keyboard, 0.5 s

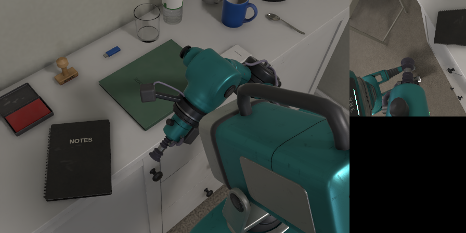R -29 615 362, -57 70 -43, -45 17 88, 40. Camera 828, 1 80 59, 100 -1 0

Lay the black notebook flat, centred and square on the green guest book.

> a20 f9 w13 i2 e1
